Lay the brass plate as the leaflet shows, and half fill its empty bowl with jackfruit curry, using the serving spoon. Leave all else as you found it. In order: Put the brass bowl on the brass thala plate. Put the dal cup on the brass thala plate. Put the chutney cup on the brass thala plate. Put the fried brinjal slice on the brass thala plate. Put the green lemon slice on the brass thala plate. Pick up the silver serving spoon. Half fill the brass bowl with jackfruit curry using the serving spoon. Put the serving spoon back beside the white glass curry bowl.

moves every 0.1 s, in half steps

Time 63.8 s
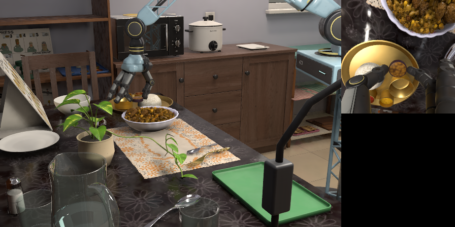C517 R460610655498600499419497441047t500463676i530611668m500533678r470611668e554471654

R501530499
R501546499
R500550500
R500540500
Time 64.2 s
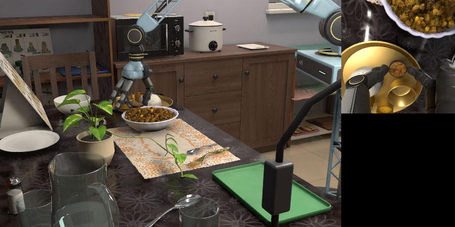C517 R460618654498600498419497441047t500463676i530611668m500533678r470611668e551476654

R500526500
R501510499
hold
hold
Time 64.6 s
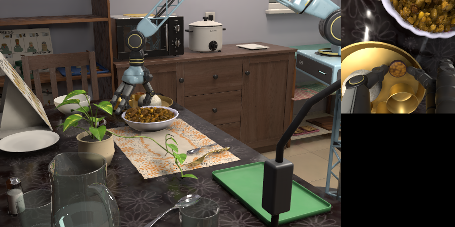C517 R460622654498600498419497441047t500463676i530611668m500533678r470611668e550478654

hold
Ri500505497m500498500
Rt500501500i500502499m500499500
Rt500499500i500499500m500501500
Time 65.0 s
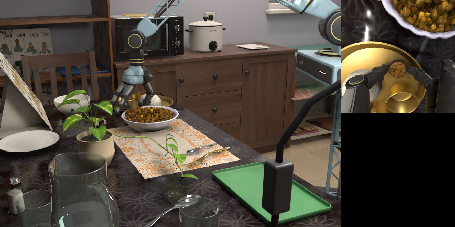C517 R460622654498600498419497441047t500463676i530613667m500534678r470611668e550478654

Ri500498502
Rt500499500m500501500
Rt500498500m500501500
Rt500496500m500503500
Ri500505496m500505500r500506496
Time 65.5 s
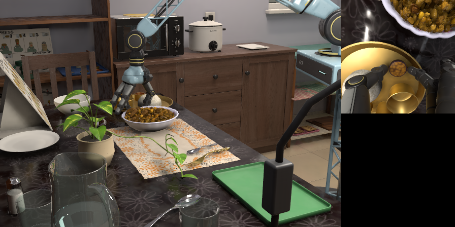C517 R460622654498600498419497441051t500461676i530611668m500535678r470611668e550478654

Ri500509493r500510493
Ri500510492r500510492
Ri500508493r500507494
Rt500499500r500504496
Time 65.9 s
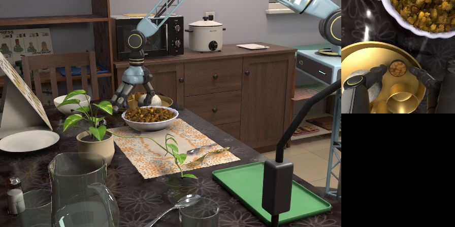C517 R460622654498600498419497441057t500459676i530621660m500539678r470619662e550478654

Ri500503497r500505496
hold
Rr500505496
Rr500502498
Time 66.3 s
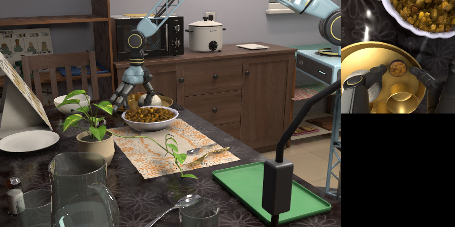C517 R460622654498600498419497441058t500458676i530624657m500539678r470624658e550478654

hold
R500496500r500502498
R500484500
R500468500
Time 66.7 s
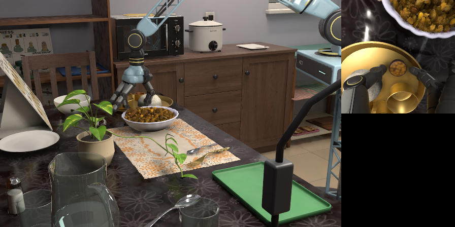C517 R460621654498600498419497441058t500458676i530624657m500539678r470623659e550477654

R501440499
R503418494
R510410484500498500500
R518420470500496500500
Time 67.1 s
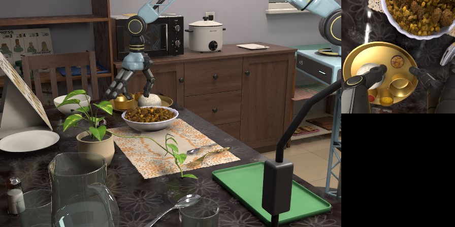C517 R461606653498600498419497441058t500458676i530624657m500539678r470623659e556468653

R531444446501494499500
R542466423501492499500
R555486402500488500500
R563496391500486500500
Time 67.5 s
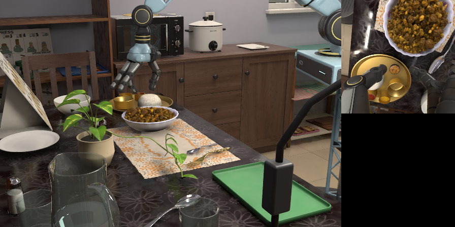C517 R470597638497600498423497436058t500458676i530624657m500539678r470623659e563458646

R569498385499486499500
R569500382500488497500
R569500385501488499500
R567500384500486500500
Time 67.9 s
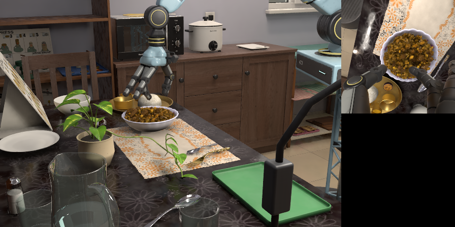C517 R484597614498600499429497429058t500458676i530624657m500539678r470623659e569451635

R567498384499486499500
R566498385499486499500
R566498385499486499500
R569500385500486500500
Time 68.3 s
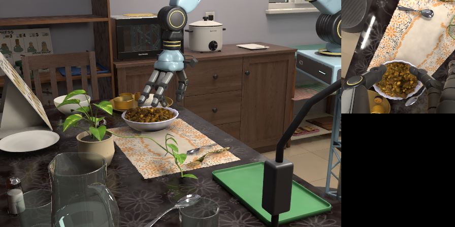C517 R498597589498600498437497422058t500458676i530624657m500539678r470623659e575447624

R569500385500488500500
R567500384500488500500
R567500384499486499500
R566500385499486499500
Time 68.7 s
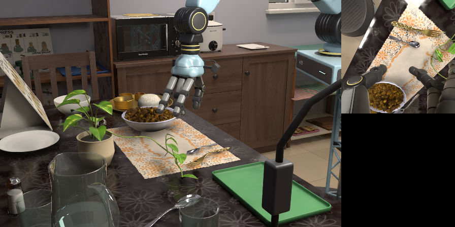C517 R513597564498600498445497417058t500458676i530624657m500539678r470623659e580445611

R566500385499486499500
R567500384500486500500
R567500384500486500500
R569498385500488500500
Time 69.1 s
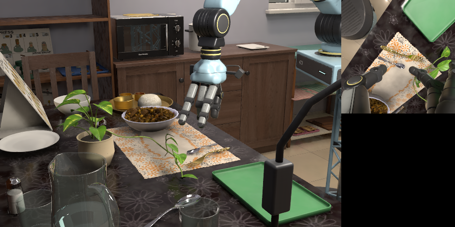C517 R527597540498600498454497411058t500458676i530624657m500539678r470623659e585446599

R567500386500488500500
R567500386499486499500
R566500385499486499500
R566500385500486500500
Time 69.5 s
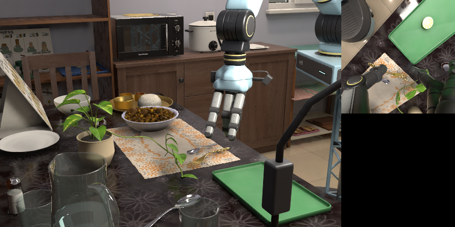C517 R541597516499600498462498407058t500458676i530624657m500539678r470623659e589449586

R566502385499486501500
R564510389499488501500
R557532405499490499500
R548556418499490499500
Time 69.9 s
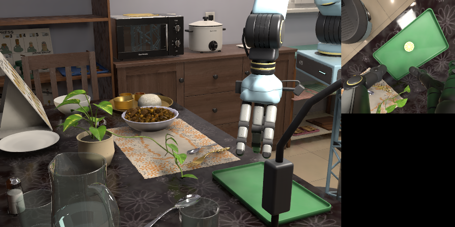C517 R555600493499600498471498404058t500458676i530624657m500539678r470623659e593455573

R535574439499492501500
R527574456499494501500
R517558472
R510540484497498500500
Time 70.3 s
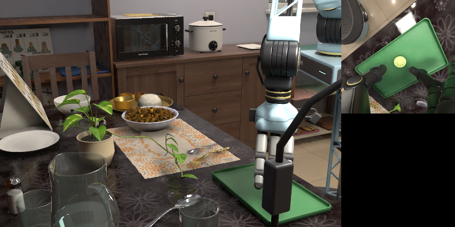C517 R561615482499600498475498403058t500458676i530624657m500539678r470623659e592466561

R506518491
hold
hold
hold
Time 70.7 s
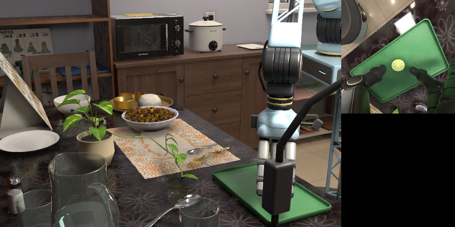C517 R562617481499600497475497403058t500458676i530624657m500539678r470623659e592467560

hold
Rt500502500m500498500r500502498
R500504500t500501500m500499500
R500510500t500503499i500497503m500495499r500499500
R500512500t500502500i500501500m500498500r500502498
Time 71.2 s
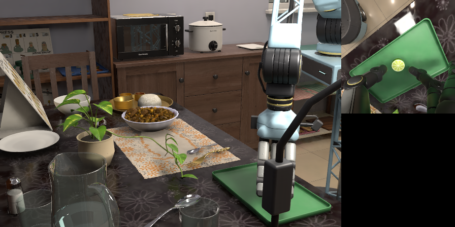C517 R562618481499600497475497403055t500459676i530624657m500538678r470621660e591468560

R500512500m500498500
R500510500t500503500i500497502m500497500r500502498
R500512500t500501500i500500499m500499500r500504496
R500510500t500502500i500502498m500497500
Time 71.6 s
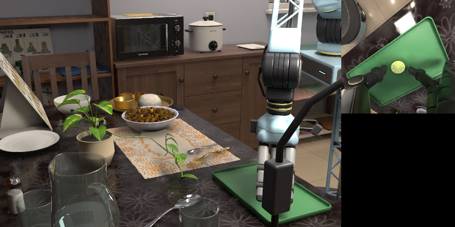C517 R562621481499600497476497403050t500462676i530619662m500535678r470619662e591469559

R500510500t500501500m500501500r500505496
R500510500
R500512500i500505496r500505496
R500512500i500505496r500504496
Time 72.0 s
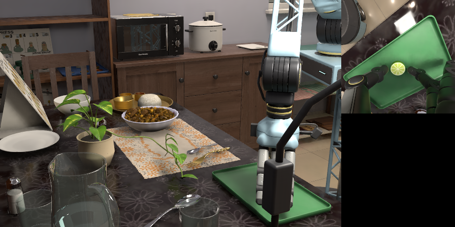C517 R562623480499600497476497403050t500462675i530622660m500535678r470623659e590471558

R500500500i500503497r500502498
Rt500500501
Ri500502498
R500500503
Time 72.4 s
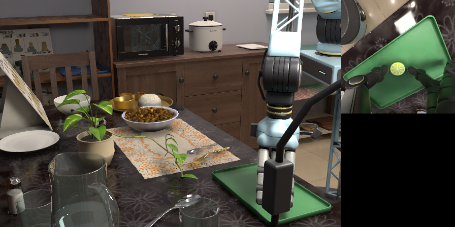C517 R562622480499600497476497403049t500463676i530622659m500535678r470625657e591471558

hold
Rt500499500
Rt500502500i500502498m500498500
Rt500506500m500495500
Rt500509500m500491500
Rt500512500m500490500
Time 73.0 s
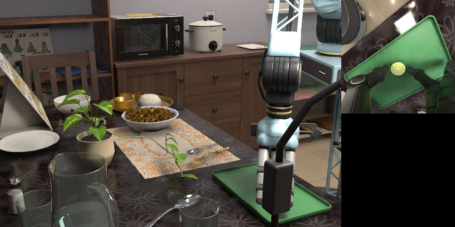C517 R562622481499600497475497403040t500467676i530622659m500531678r470625657e590471558

R500500500t500502500i500502498m500498500
Rt500502499i500499500m500497499r500495504
Ri500498502r500493506
Rt500504499i500498502m500494499r500492506
